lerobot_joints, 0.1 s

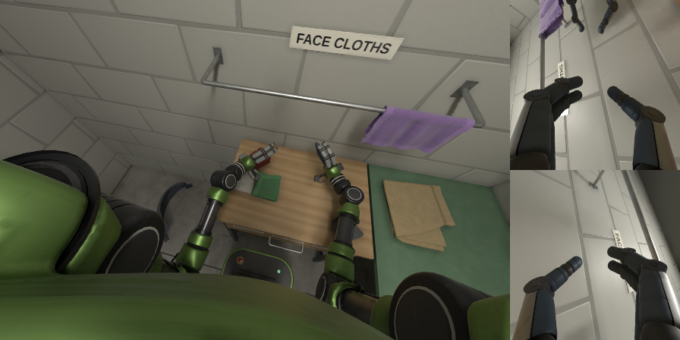R joints 10 -3 93 85 -45 -106, 602 -133 1043, 55 63 55, -63 -13 77, 36, tips 0 -27 145, 12 26 146, -12 26 146. L joints -5 -16 116 32 -35 -70, 547 60 1042, 67 -70 24, 55 25 -80, 36, tips 0 27 146, 12 -26 147, -12 -26 147. Torso joints 648. Base. Head 14 60. Camera 97 16 1637, 48 12 -87, 24 -97 0
{"right_j1.pos": 10.0, "right_j2.pos": -3.0, "right_j3.pos": 92.8, "right_j4.pos": 84.5, "right_j5.pos": -44.6, "right_j6.pos": -105.6, "right_grip.pos": 29, "right_thumb_x.pos": 0.0, "right_thumb_y.pos": -27.4, "right_thumb_z.pos": 145.1, "right_index_x.pos": 11.5, "right_index_y.pos": 26.1, "right_index_z.pos": 146.2, "right_middle_x.pos": -11.5, "right_middle_y.pos": 26.1, "right_middle_z.pos": 146.2, "left_j1.pos": -4.5, "left_j2.pos": -15.8, "left_j3.pos": 116.4, "left_j4.pos": 32.2, "left_j5.pos": -35.3, "left_j6.pos": -69.6, "left_grip.pos": 28, "left_thumb_x.pos": 0.0, "left_thumb_y.pos": 27.1, "left_thumb_z.pos": 145.5, "left_index_x.pos": 11.5, "left_index_y.pos": -25.8, "left_index_z.pos": 146.6, "left_middle_x.pos": -11.5, "left_middle_y.pos": -26.1, "left_middle_z.pos": 146.7, "t1.pos": 648.4, "forward.pos": 0.0, "left.pos": 0.0, "turn_left.pos": 0.0, "pan.pos": 13.9, "tilt.pos": 60.0}

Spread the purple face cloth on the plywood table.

{"right_j1.pos": 5.0, "right_j2.pos": -3.7, "right_j3.pos": 92.5, "right_j4.pos": 89.4, "right_j5.pos": -36.4, "right_j6.pos": -101.5, "right_grip.pos": 29, "right_thumb_x.pos": 0.0, "right_thumb_y.pos": -27.5, "right_thumb_z.pos": 145.1, "right_index_x.pos": 11.5, "right_index_y.pos": 26.2, "right_index_z.pos": 146.1, "right_middle_x.pos": -11.5, "right_middle_y.pos": 26.2, "right_middle_z.pos": 146.1, "left_j1.pos": -6.9, "left_j2.pos": -15.5, "left_j3.pos": 114.4, "left_j4.pos": 32.7, "left_j5.pos": -27.7, "left_j6.pos": -67.9, "left_grip.pos": 28, "left_thumb_x.pos": 0.0, "left_thumb_y.pos": 27.1, "left_thumb_z.pos": 145.5, "left_index_x.pos": 11.5, "left_index_y.pos": -25.7, "left_index_z.pos": 146.5, "left_middle_x.pos": -11.5, "left_middle_y.pos": -26.4, "left_middle_z.pos": 146.6, "t1.pos": 648.4, "forward.pos": 0.1, "left.pos": -0.1, "turn_left.pos": 0.0, "pan.pos": 14.0, "tilt.pos": 60.0}
